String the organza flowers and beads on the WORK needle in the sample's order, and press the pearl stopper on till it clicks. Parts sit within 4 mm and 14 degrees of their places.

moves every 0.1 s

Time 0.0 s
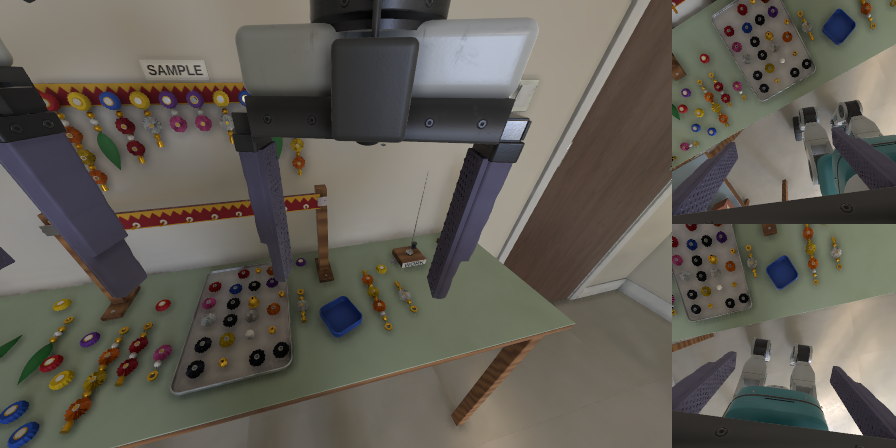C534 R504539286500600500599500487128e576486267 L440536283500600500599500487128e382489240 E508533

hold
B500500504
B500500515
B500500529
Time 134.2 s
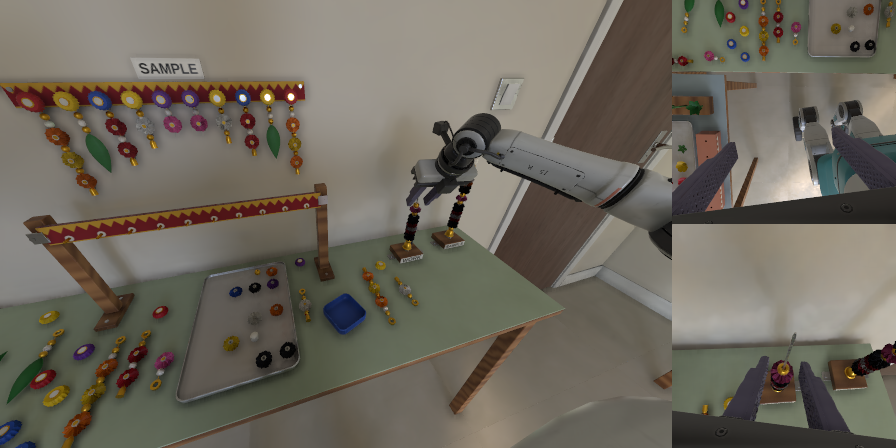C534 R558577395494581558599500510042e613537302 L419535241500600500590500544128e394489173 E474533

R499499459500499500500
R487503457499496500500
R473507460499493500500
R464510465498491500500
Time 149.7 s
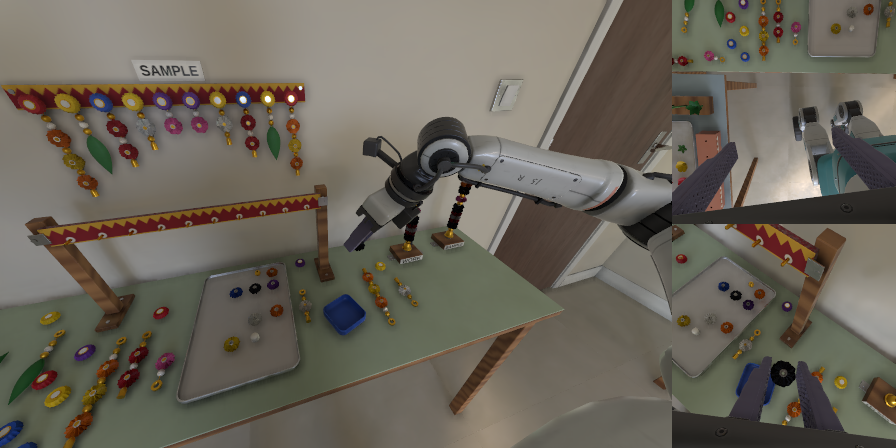C534 R511576351464587535570501571034e606535308 L419536241500600500590500544128e394490173 E474533

R535473531500518499500
R534472531500517499500
R534472531501517500500
R535473531501517500500e500491498
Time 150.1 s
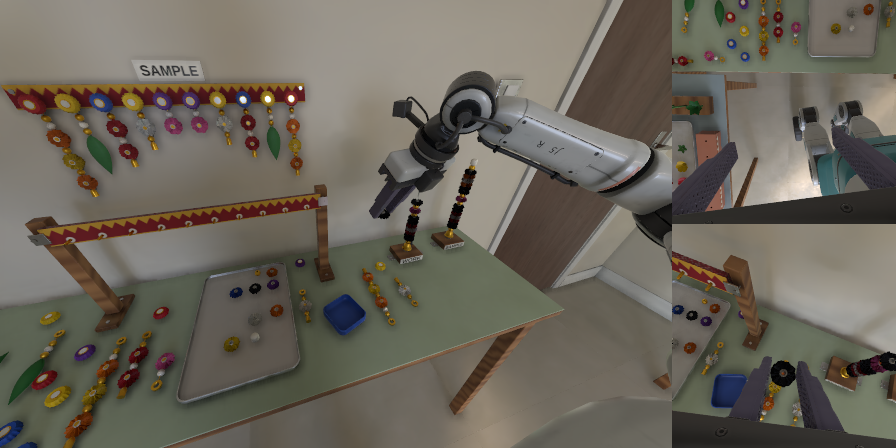C534 R527564364474587543586501550034e608533306 L419536241500600500590500544128e394490173 E474533

R535472531500517499500e498490500
R535472531500517499500e495492503
R534474531501517500500e494492504
R535476533501516500500e493490504
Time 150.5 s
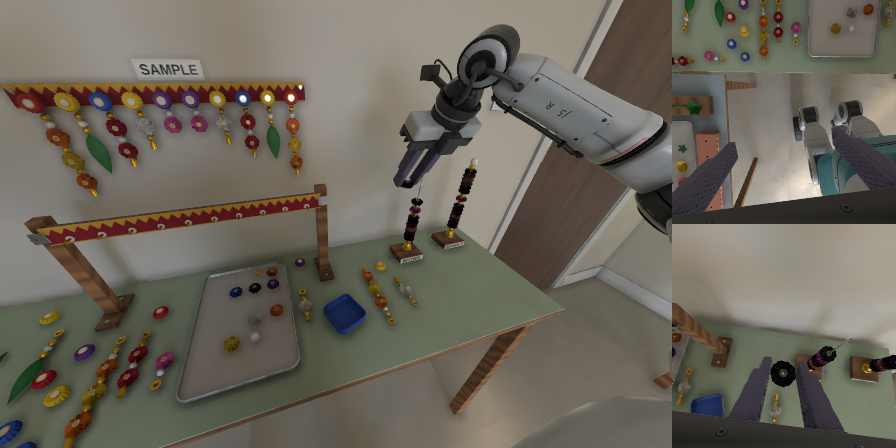C534 R542551379486587548596501526034e606529307 L419535241500600500590500544128e394490173 E474533

R534478535500514499500
R532484537500511499500
R529490537501509500500
R522495530
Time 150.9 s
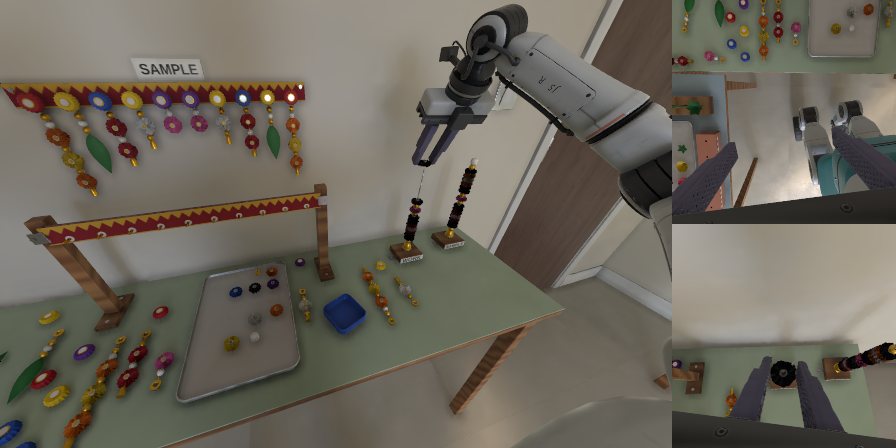C534 R556545394494587549599501511034e601525310 L419535241500600500590500544128e394489173 E474533

R513499520
R505501510501500499500
hold
hold
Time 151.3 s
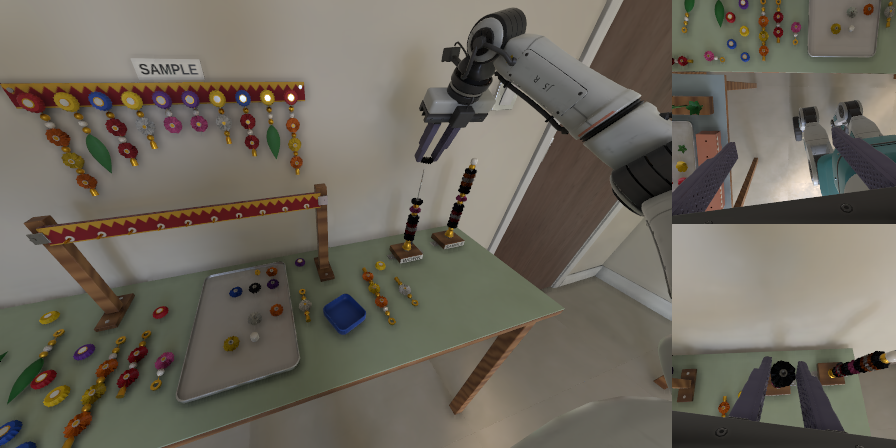C534 R558545398495587549599500511034e599524311 L419535241500600500590500544128e394489173 E474533

hold
R500505500
R500510500
R500512500
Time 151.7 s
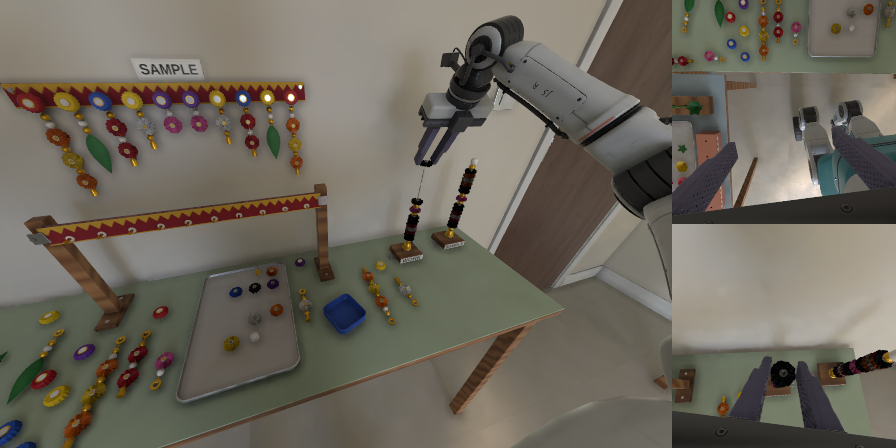C534 R558547398495587550599500511034e600525311 L419535241500600500590500544128e394489173 E474533

R500512500
R499514500
R500520500
R500529499
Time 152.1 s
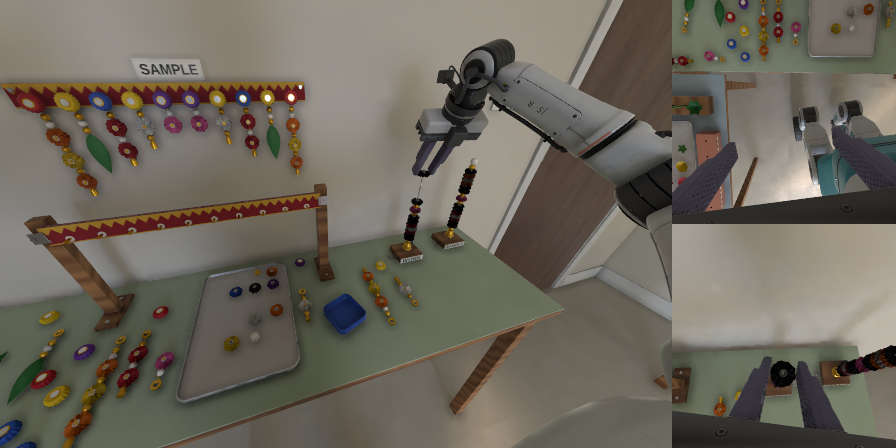C534 R558556398495587550599500511034e602528310 L419535241500600500590500544128e394489173 E474533

R500534500
R500532500
R500527500
R500521500
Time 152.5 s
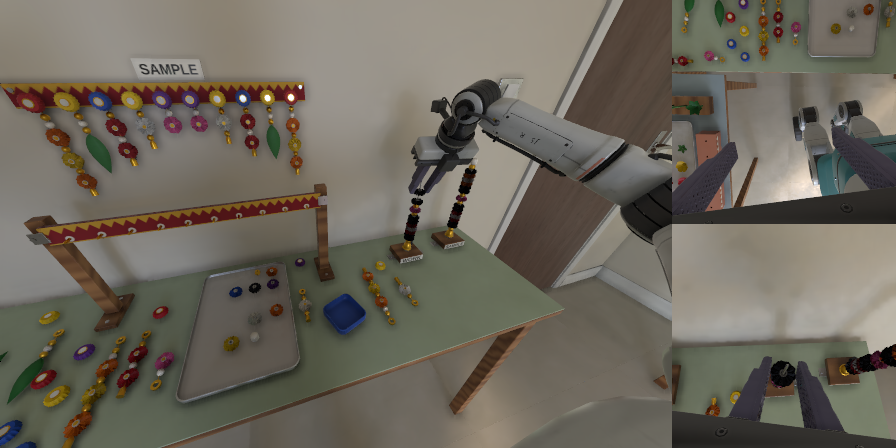C534 R558569398495587550599500510034e606533308 L419535241500600500590500544128e394489173 E474533

R500515500500500500507
R500507500
R500502500
hold
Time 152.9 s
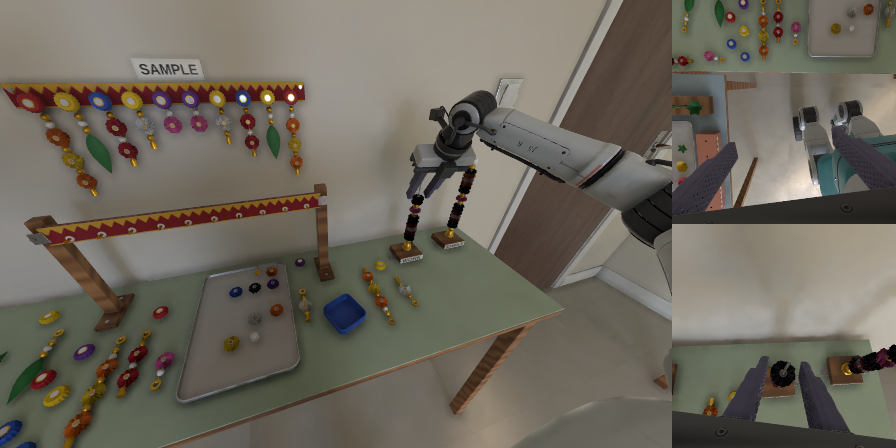C534 R558572398495587550599500511042e607534308 L419535241500600500590500544128e394489173 E474533

hold
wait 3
R501499493
R501499483
R501498470
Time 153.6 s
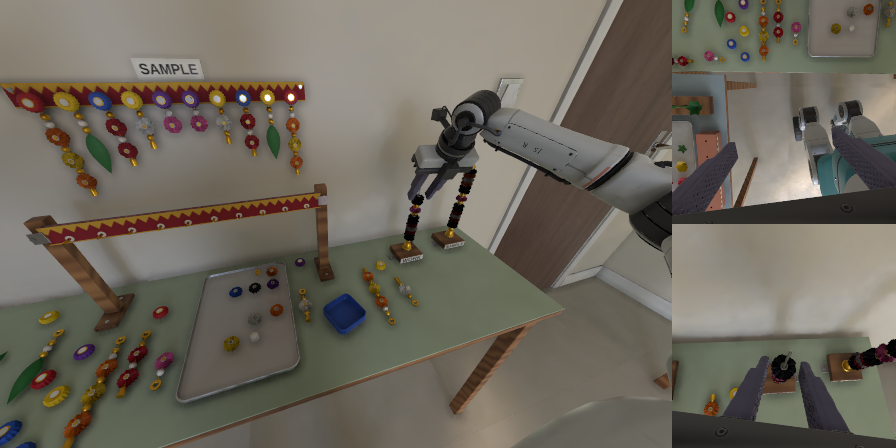C534 R558572394495587550599500511041e609535306 L419535241500600500590500544128e394489173 E474533

R499500460
R485506460500498500500
R470512466499496500500
R460516474499494500500e495498505
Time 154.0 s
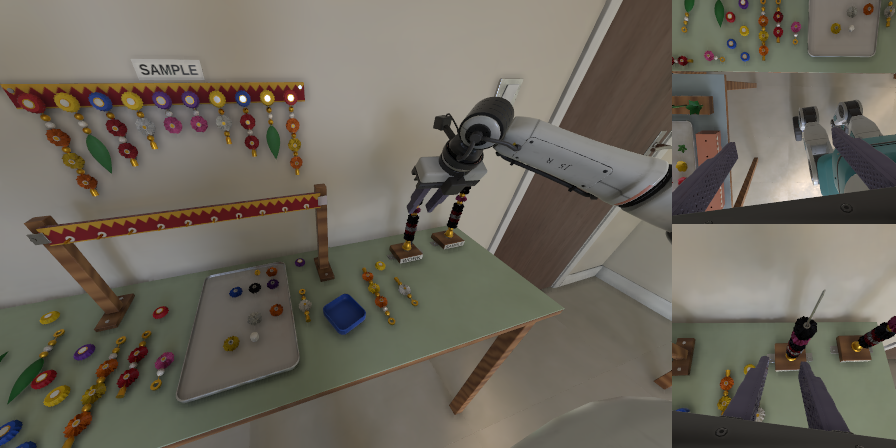C534 R554573380494586550599500512041e614536301 L419535241500600500590500544128e394489174 E474533

R456517479499494500500
R455517481499494500500
R455519482499494500500
R455519483500494500500
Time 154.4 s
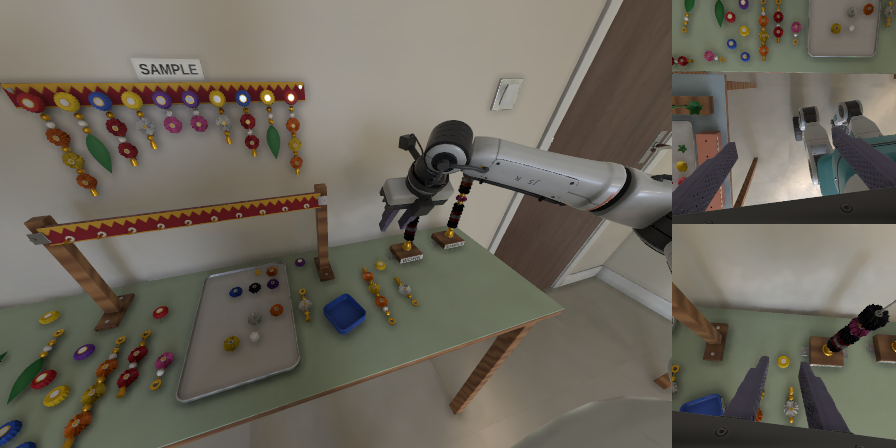C534 R535581370490587549598500521041e608536307 L419535241500600500590500544128e394489173 E474533

R455519482500494500500
R456518482500494501500
R456519483499495501500e473499518
R456520483499495500500
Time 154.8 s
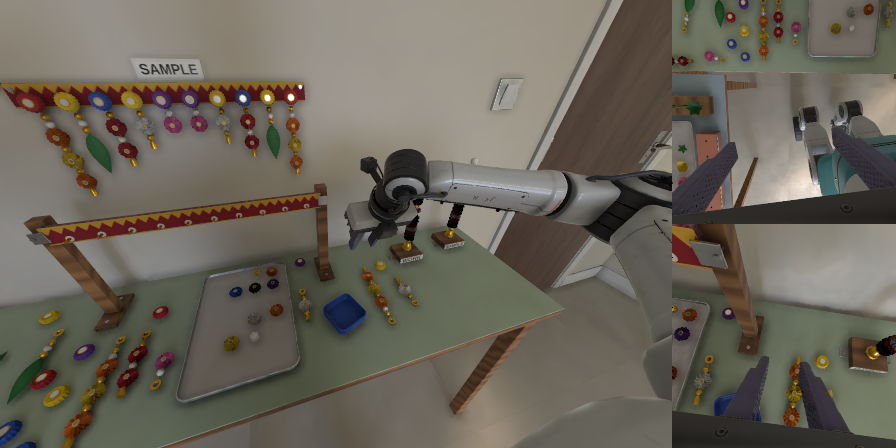C534 R513590361485587547595500530041e596536315 L419535241500600500590500544128e394489173 E474533

R456519483500494500500
R457520483500494501500
R457520483500494501500
R456521483500494500500
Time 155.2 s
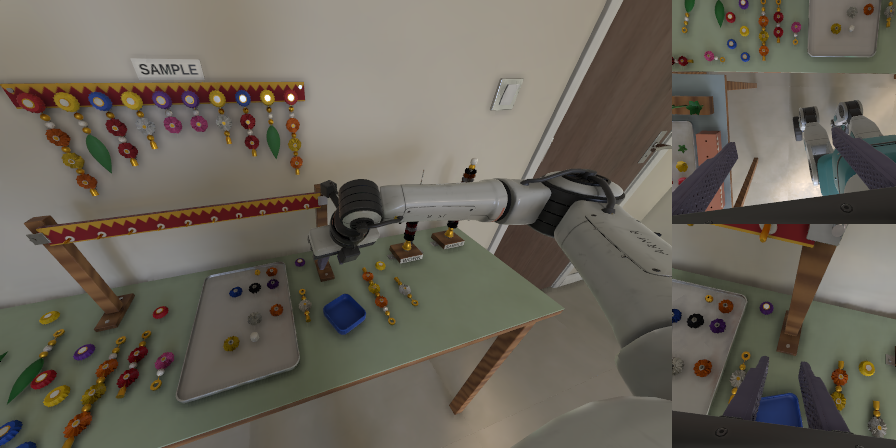C534 R493599353481587546592500538041e581539322 L419535241500600500590500544128e394489173 E474533

R456521483500494500500
R457521483500494501500
R458521483500495501500
R459520484500495500500
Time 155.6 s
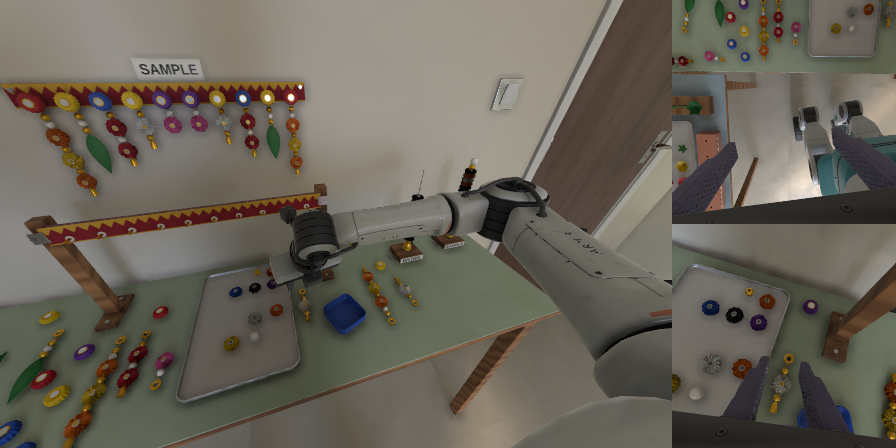C534 R476608347477587544589500545041e563544326 L419535241500600500590500544128e394489173 E474533

R461519485500495500500
R471515488500496501500
R482509493500497501500
R492504497
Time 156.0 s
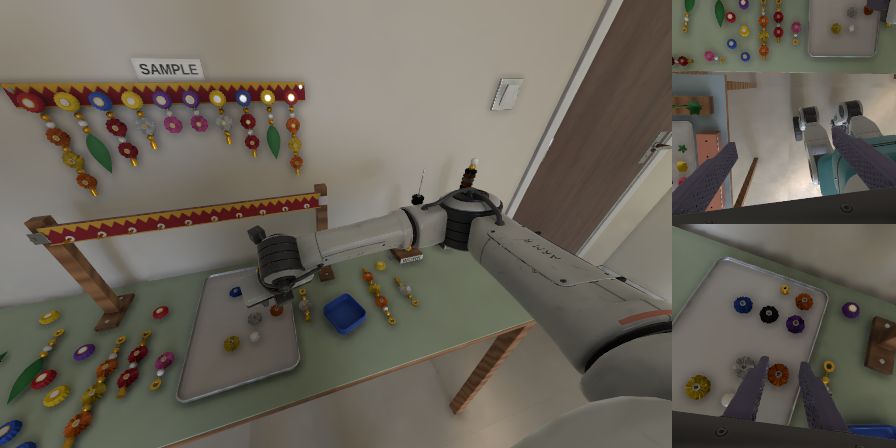C534 R461615341475587543586500551041e551548326 L419535241500600500590500544128e394489173 E474533

hold
hold
hold
R500508500
R500517500
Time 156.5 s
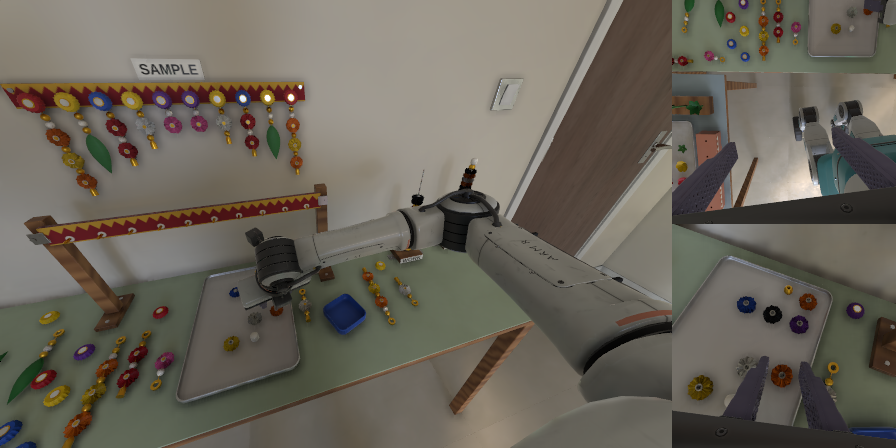C534 R460617340474587542586500551041e551549326 L419535241500600500590500544128e394489173 E474533

R500519500
R500515500501500500497
R499509500
R500503500500500500500
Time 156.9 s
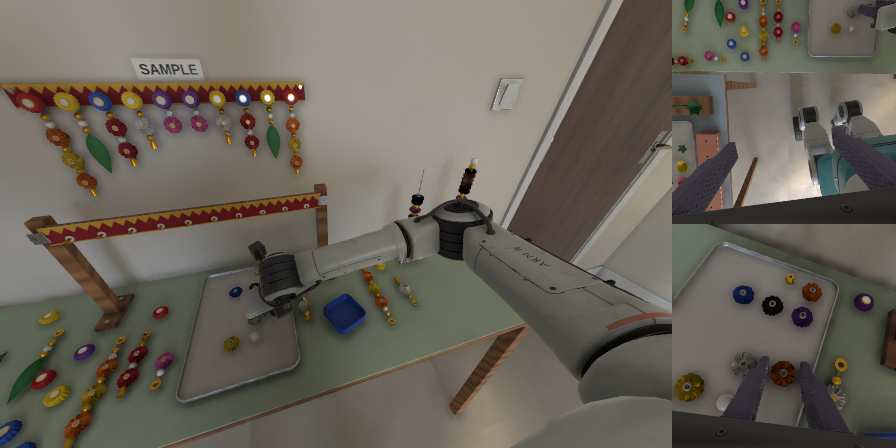C534 R460623340474586543586500551041e550552325 L419535241500600500590500544128e394489173 E474533

hold
R500500500
R500500500500500500497
hold
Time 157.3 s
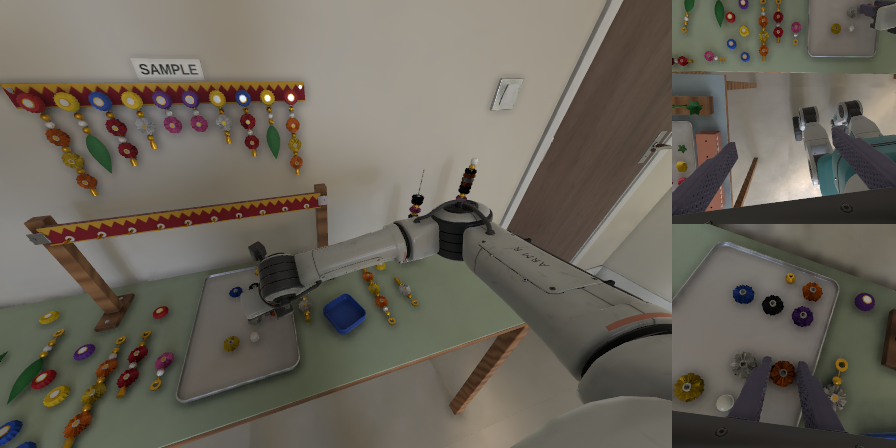C534 R460624340474587543586500551035e550552326 L419535241500600500590500544128e394489173 E474533

R500500500500500500497
R500500500
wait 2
R500492500
R501483501
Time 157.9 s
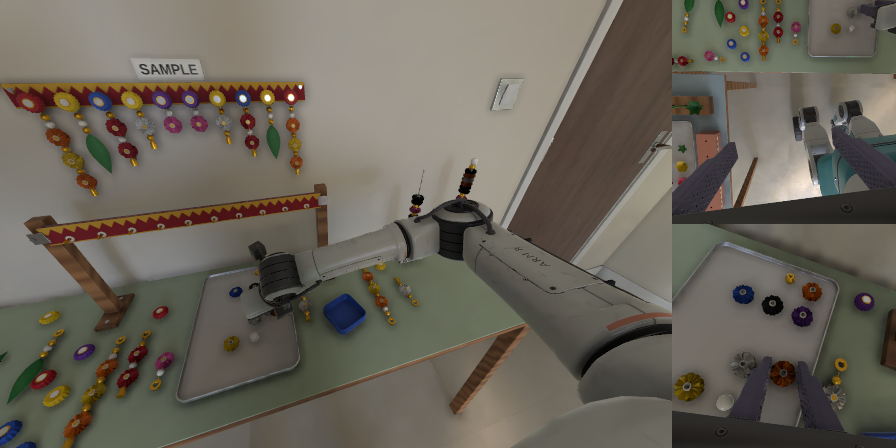C534 R460622340474587543586500551035e550551326 L419535241500600500590500544128e394489173 E474533

R505470503500501500500
R511460505500502500500
R521459511500503500500
R530463516500504500500
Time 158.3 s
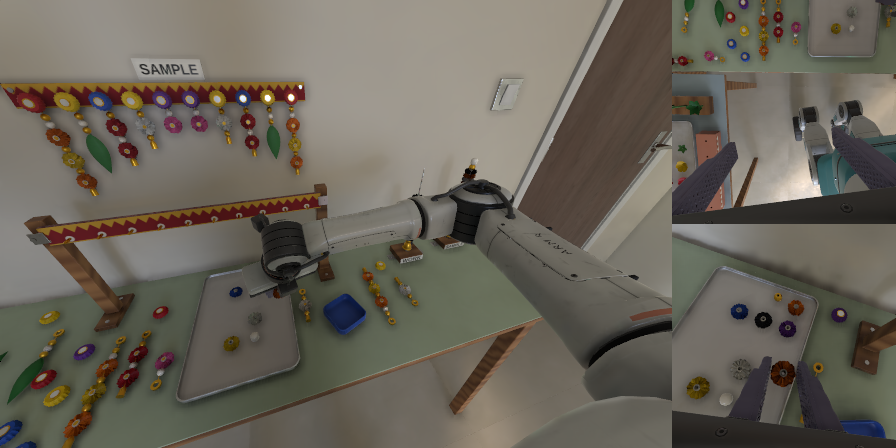C534 R465607343475586544587500549035e556543327 L419535241500600500590500544128e394489173 E474533

R535467518499505500500
R537470519499505499500
R538472520500505499500
R538473520500506500500
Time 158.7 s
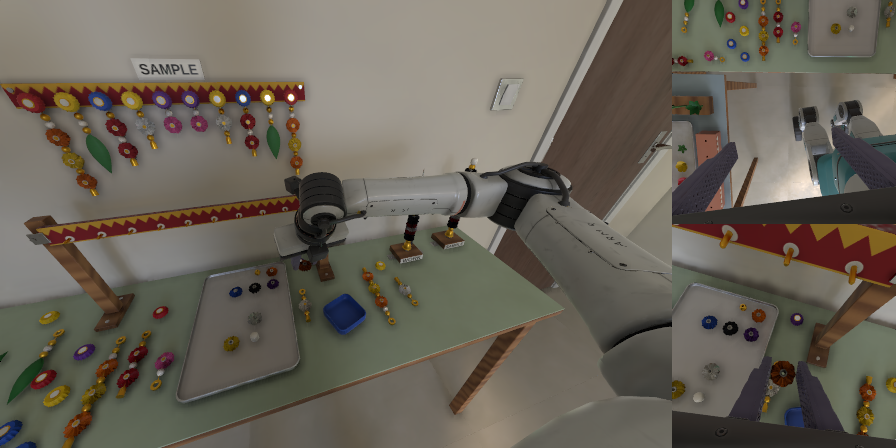C534 R482593352479587545590500543035e571537325 L419535241500600500590500544128e394490173 E474533

R539472520500506500500
R539472520500505499500
R538472520500505499500
R539472521500506500500
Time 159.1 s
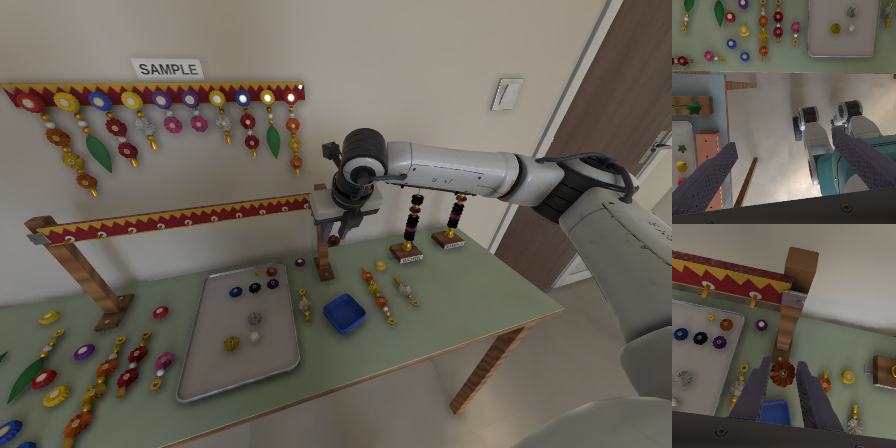C534 R497582359482587546593500536034e585533321 L419535241500600500590500544128e394490173 E474533

R539472521500506500500
R539472520500506499497e519490489
R538472520500506499500e518490489
R538472520501506500500
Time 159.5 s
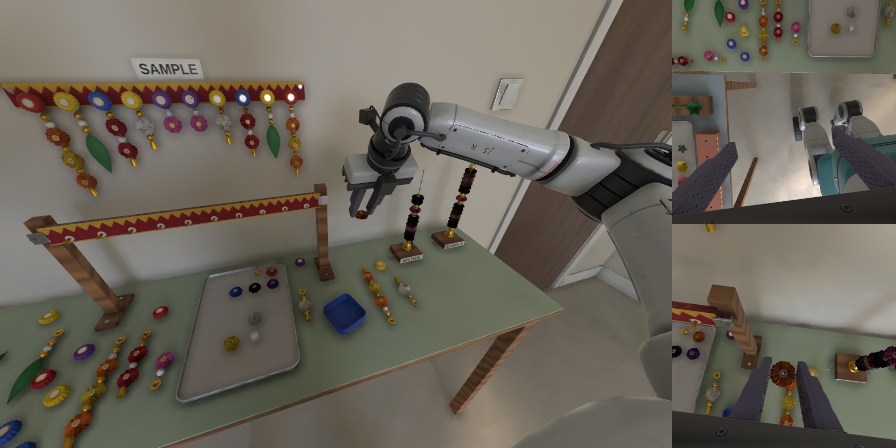C534 R516568370487587548596500526034e594529316 L419535241500600500590500544128e394489173 E474533

R539472520501506500500
R539473520500506499500
R538473521500505499500
R538473522500505500500
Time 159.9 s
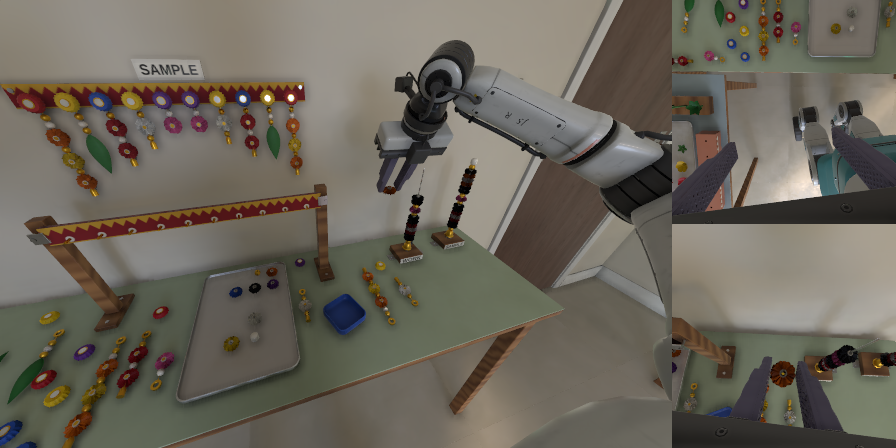C534 R533556379491587549598500518034e600527312 L419536241500600500590500544128e394490173 E474533

R539475523500505500500
R539478525501505500500
R537484529501504500500
R534490530501503499500
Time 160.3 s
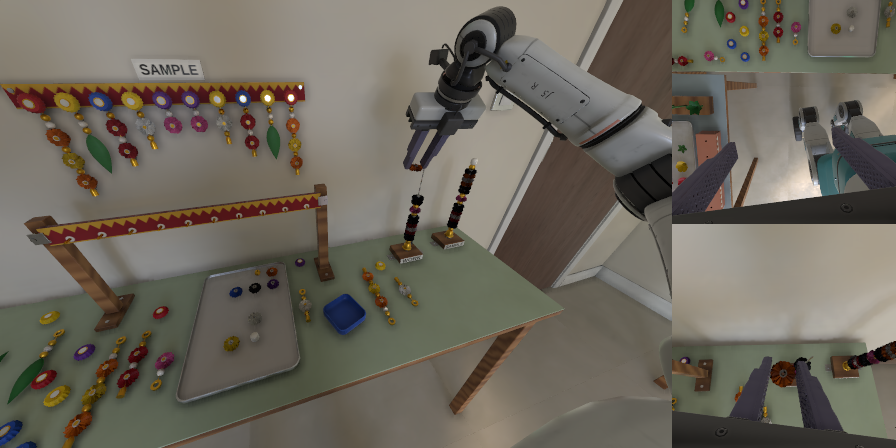C534 R551546390493587549599501512034e601526311 L419535241500600500590500544128e394490173 E474533

R525495524
R515499516
R507500508
hold
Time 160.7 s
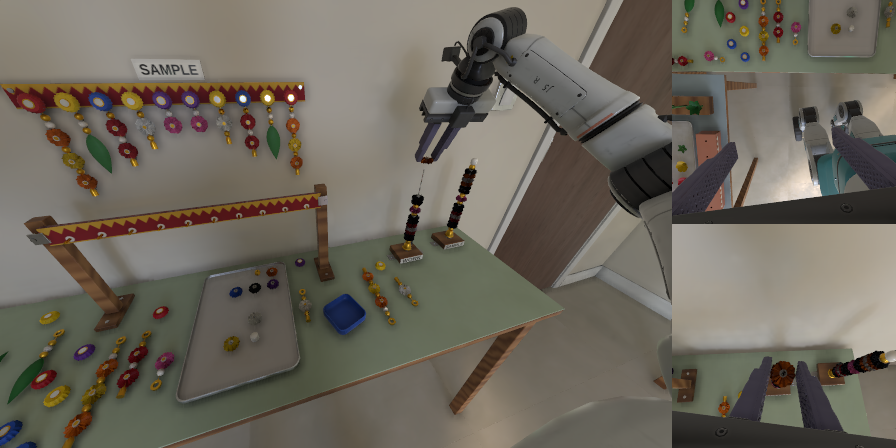C534 R558545398495587550599500511034e599525312 L419535241500600500590500544128e394490173 E474533

hold
hold
R500505500
R500511500
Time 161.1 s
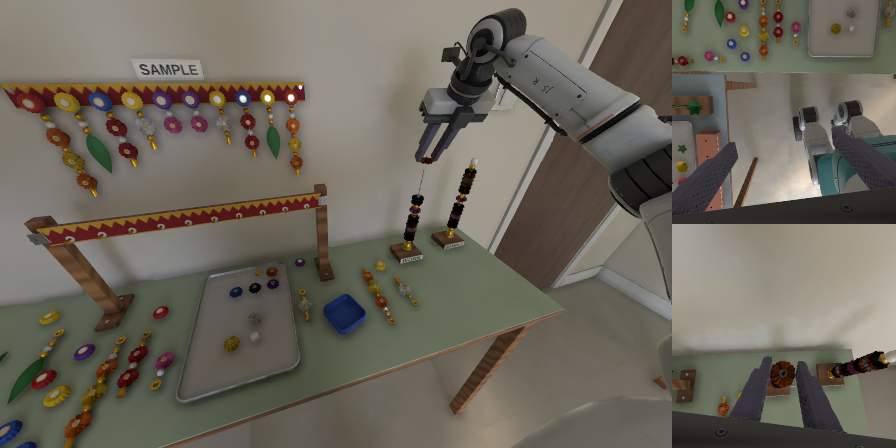C534 R558545398495586550599500510034e600525312 L419535241500600500590500544128e394490173 E474533

R500514500
R499515500
R499520500
R500525500
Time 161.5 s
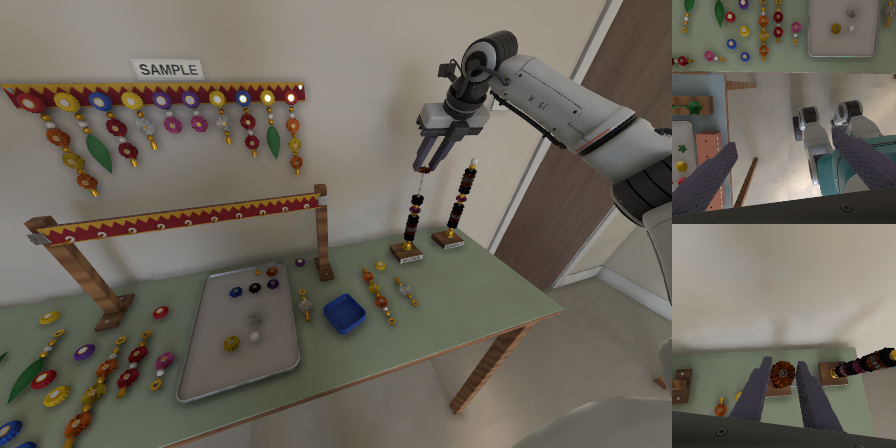C534 R558553398495586550599500510034e602528311 L419535241500600500590500544128e394490173 E474533

R501531500
R500533500e509508494
R500527500
R500518500499500500508
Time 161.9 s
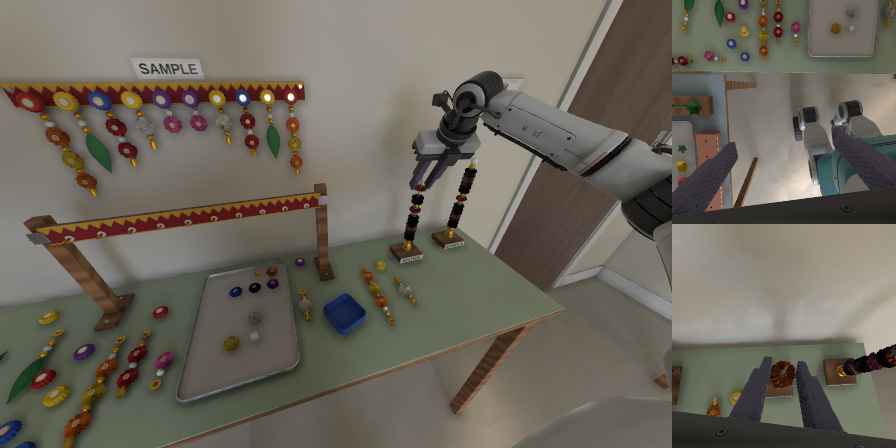C534 R558566398495586550599500510034e606532308 L419535241500600500590500544128e394489173 E474533

R500510500499500500500
R500503500
hold
hold
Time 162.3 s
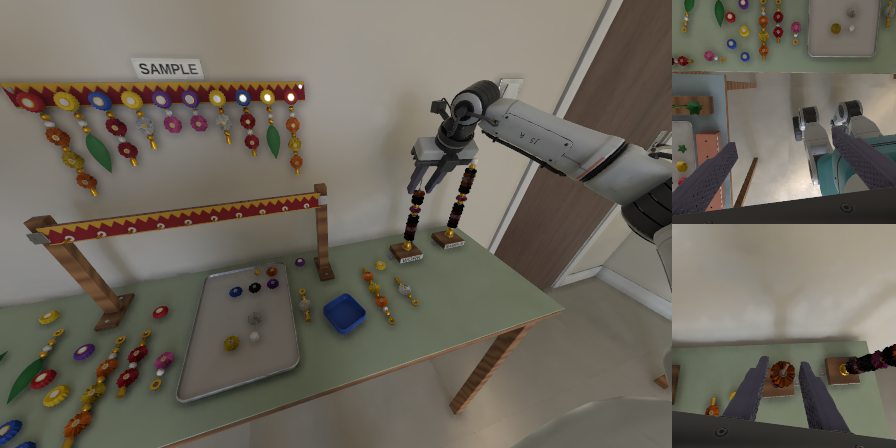C534 R558568398495587550599500510042e606533308 L419535241500600500590500544128e394489173 E474533

hold
R500500492
R501499483
R502498470
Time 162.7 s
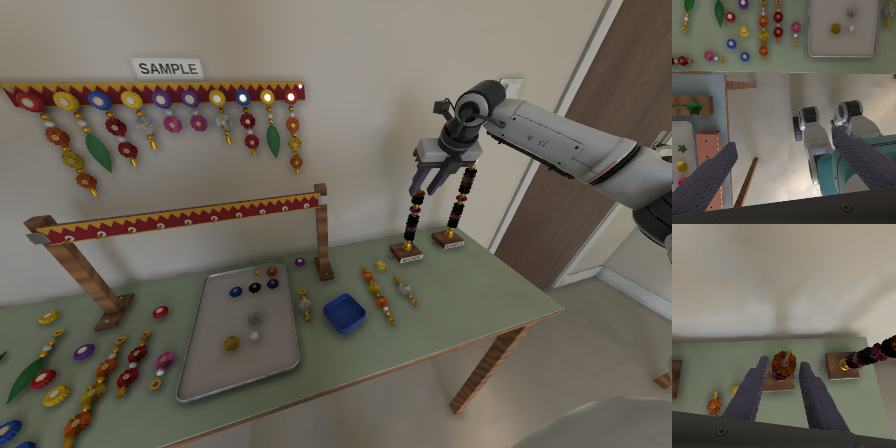C534 R559568393495587550599500510042e608533306 L419535241500600500590500544128e394489173 E474533

R498500459500499500500
R484506460500497500500
R469512466499496500500
R459517473499495500500
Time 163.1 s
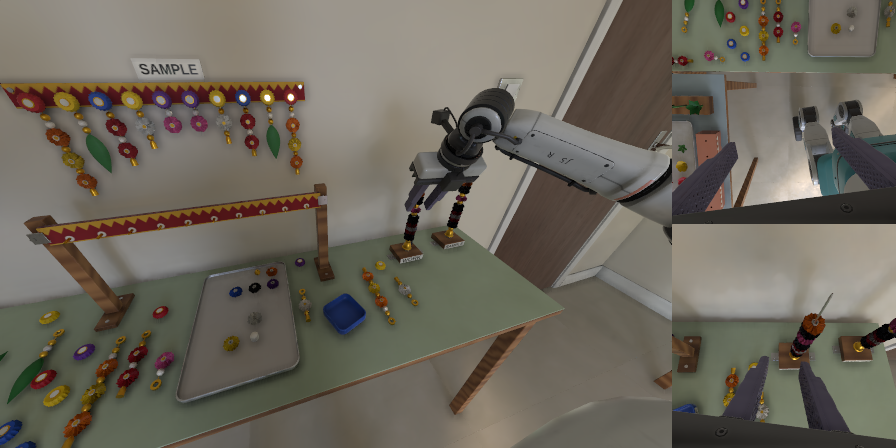C534 R549571376493586550599500515042e614535301 L419535241500600500590500544128e394489173 E474533

R455519478499494500500
R455519481499493500500
R455518482500493501500e483497515
R454518482500494501500
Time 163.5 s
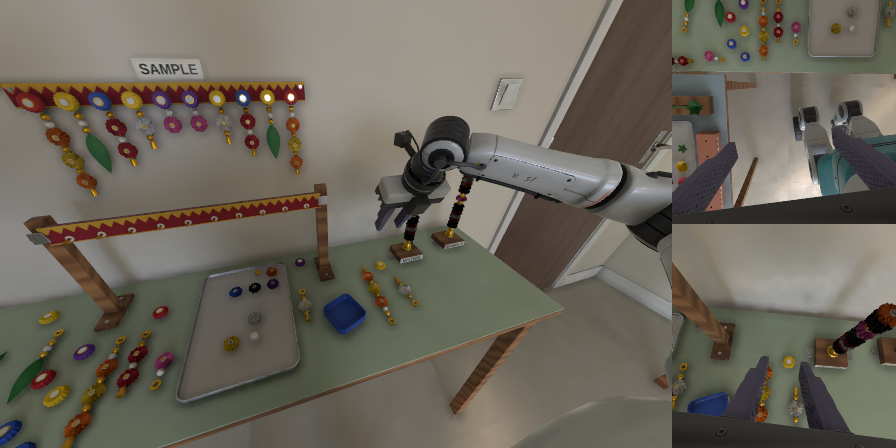C534 R532579369489586549597500523042e608535307 L419535241500600500590500544128e394489173 E474533

R455518482500494500500
R455519482499494500500
R455519482499494501500
R455519482500493501500
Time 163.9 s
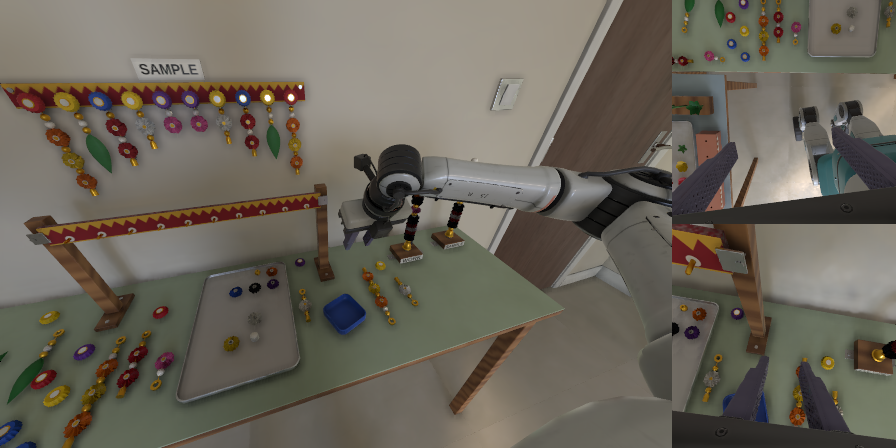C534 R509588359484587547594500533042e596536315 L419535241500600500590500544128e394489173 E474533

R455519482500493500500
R456519482500494500500e465502516
R456519482500494500500
R455519482500494501500
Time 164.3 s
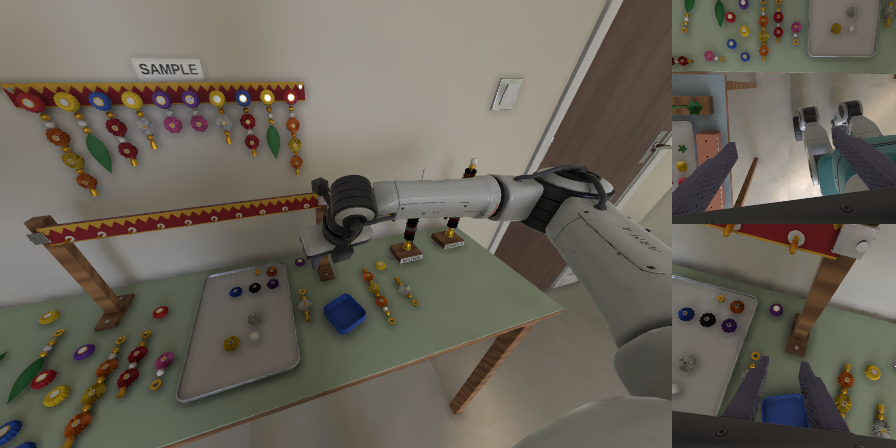C534 R492596352480587546591499541042e580537323 L419535241500600500590500544128e394489173 E474533

R455520482500494501500
R456519482500494500500
R456519482500494500500
R456520482500493501500
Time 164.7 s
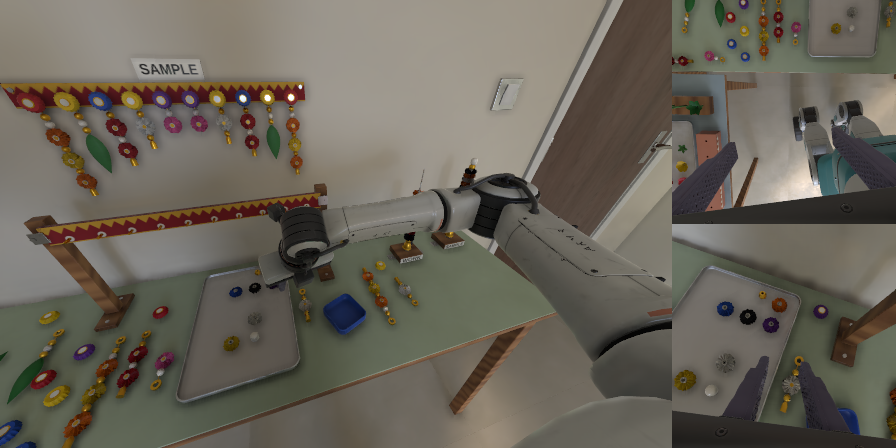C534 R472605344476587544587499549042e562542326 L419535241500600500590500544128e394489173 E474533

R456520482500493501500
R457519483500494500500
R460517484500495500500
R470513488500496501500
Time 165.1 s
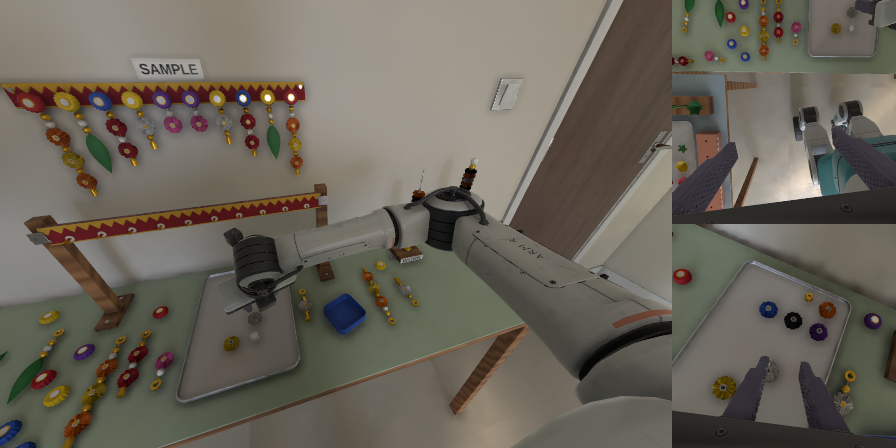C534 R451614336472587541582499557042e544547325 L419535241500600500590500544128e394489173 E474533

R481508492500497501500
R491504496
hold
hold
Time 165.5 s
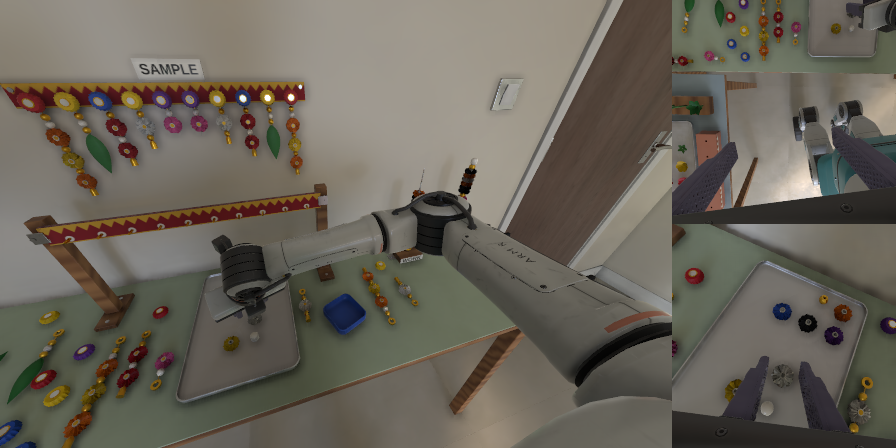C534 R448616334471587540581500559042e540548324 L419535241500600500590500544128e394489173 E474533

hold
hold
R500509501
R500518501
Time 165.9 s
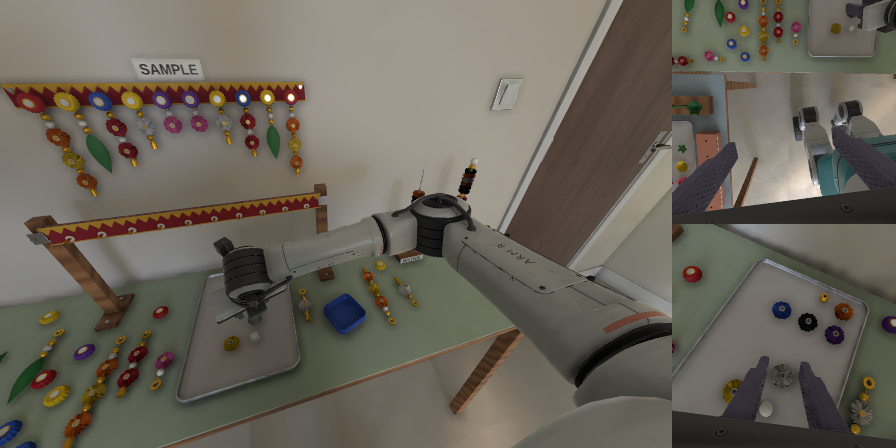C534 R448617334471587540581500559042e540549325 L419535241500600500590500544128e394489173 E474533

R501519500
R500515500500500500497
R500509500
hold
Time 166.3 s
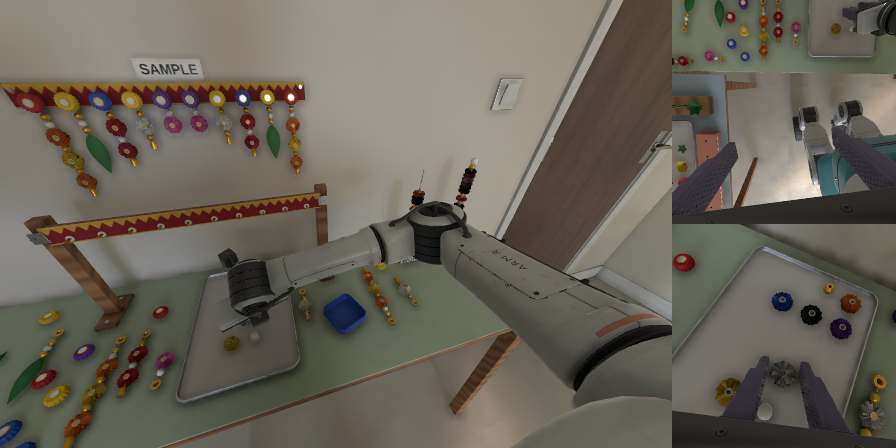C534 R448624334471587540581500558039e540552324 L419535241500600500590500544128e394489173 E474533

hold
R500500500500500500497
hold
R500500500500500500497
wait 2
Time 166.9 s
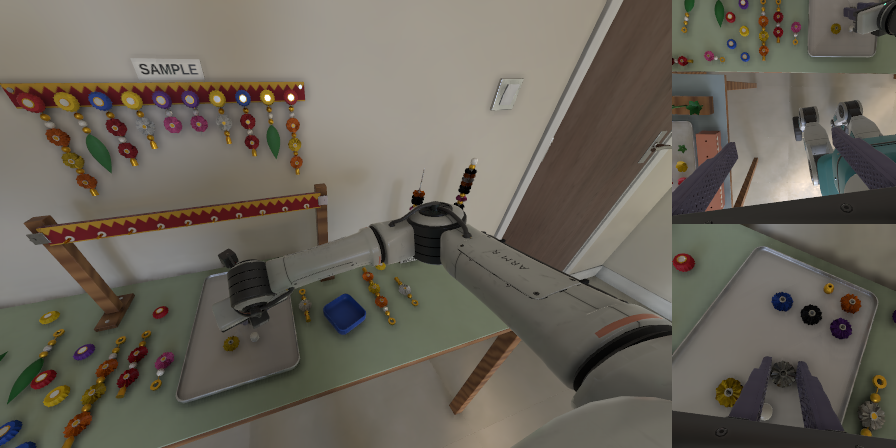C534 R448624334471587540581500558034e540552324 L419535241500600500590500544128e394489173 E474533

R500493500
R501483500
R506470503
R512461506500502500500
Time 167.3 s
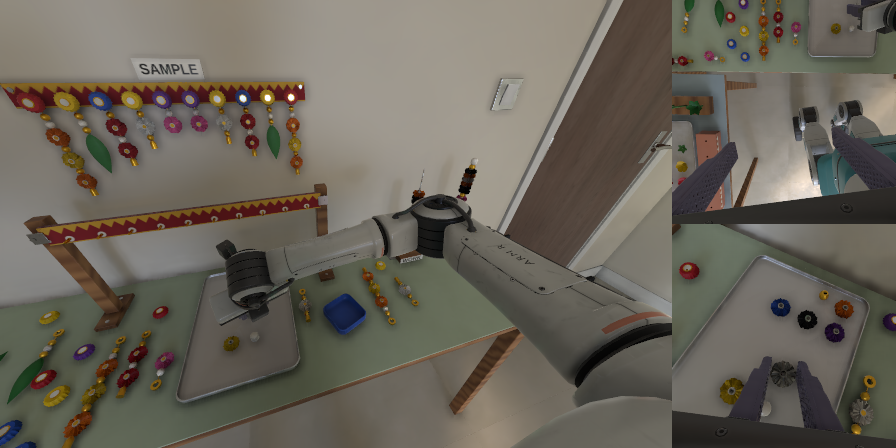C534 R449616335471587540581500558034e541548325 L419535241500600500590500544128e394489173 E474533

R522460512500504500500
R531464516500505500500
R537469519500505500500
R539473520500505500500
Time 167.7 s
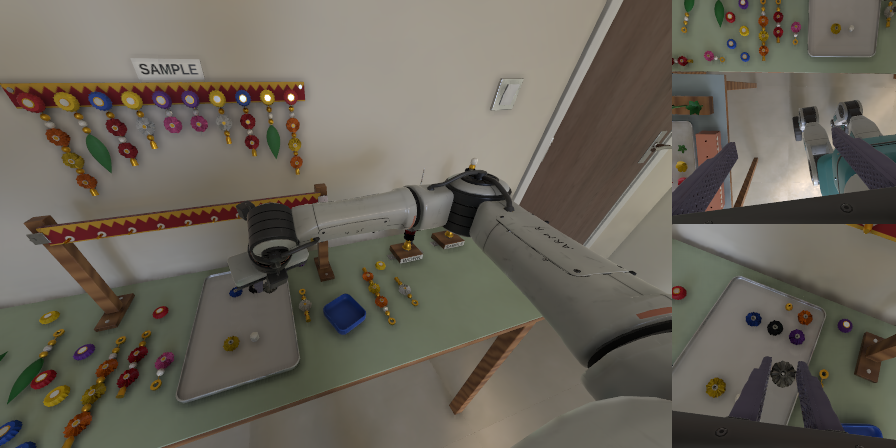C534 R462600341473586543585500553034e554540327 L419535241500600500590500544128e394489173 E474533

R539475521500506499500
R539474521500507499500
R540474520500506500500
R541475521500506500500
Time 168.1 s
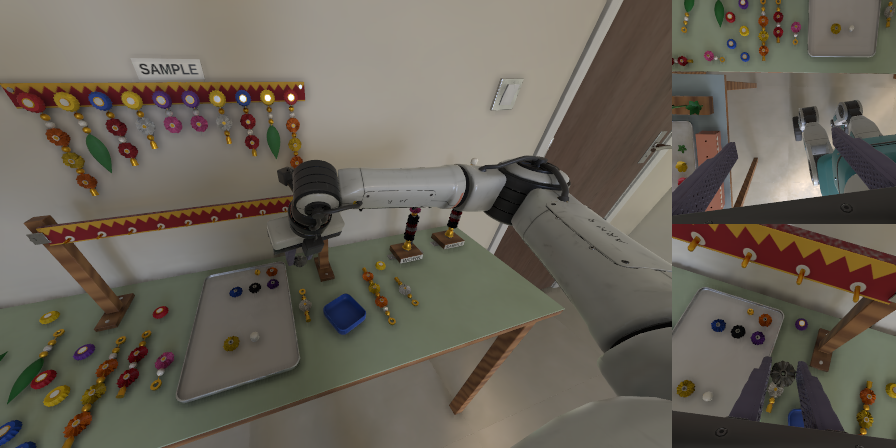C534 R479588351477586545589500545034e570535325 L419535241500600500590500544128e394490173 E474533

R540475521500506499500
R539475521500506499500
R540474521500506500500
R540474521500506500500
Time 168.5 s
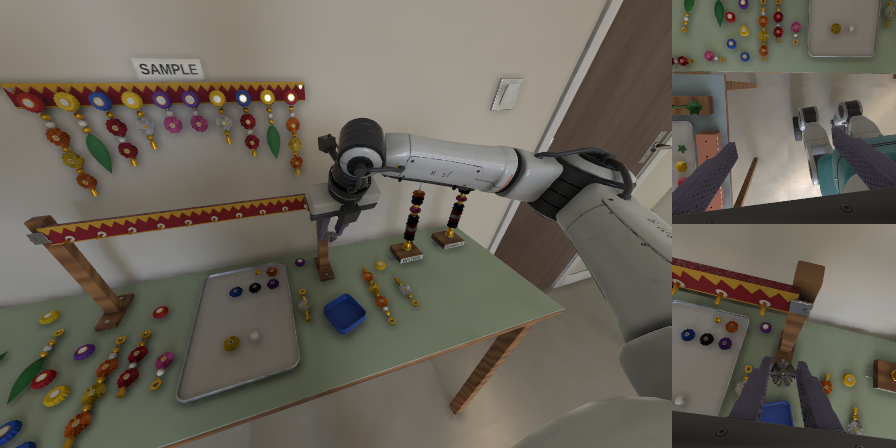C534 R497577360481586547593500537034e584531321 L419535241500600500590500544128e394490173 E474533

R540475521500506499500
R540475521500506499500
R540475521500507500500
R540474521500507500500
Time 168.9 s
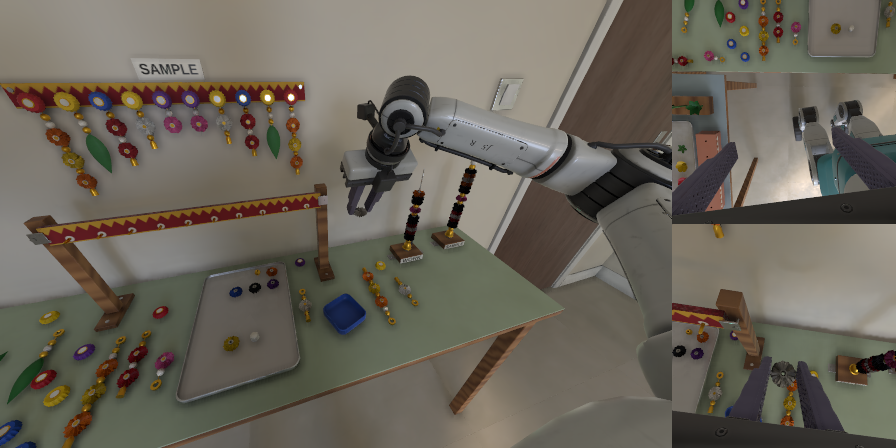C534 R515566369486587548596500528034e593529316 L419535241500600500590500544128e394489173 E474533

R540474521500506499500
R540475520500506499500e514493490
R540475521500506500500
R540475522501506500500
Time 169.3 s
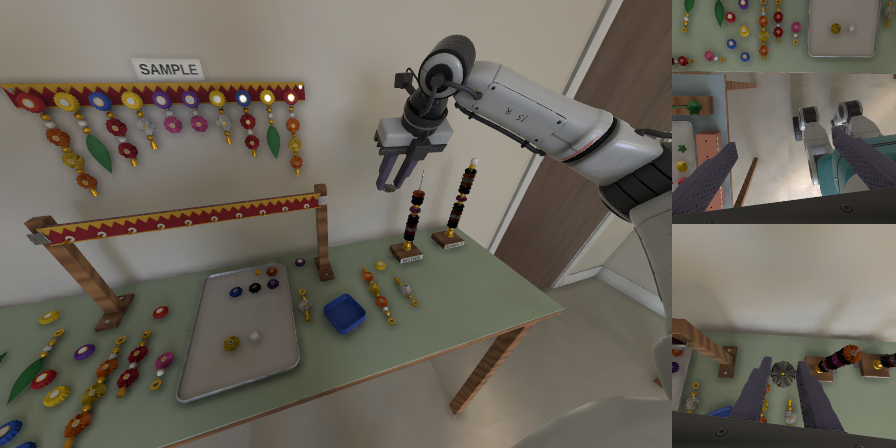C534 R533554379490587548598500519034e599527312 L419535241500600500590500544128e394489173 E474533

R540478524501506500500
R540481526500505499500
R538486529500504499500
R534491529501503500500
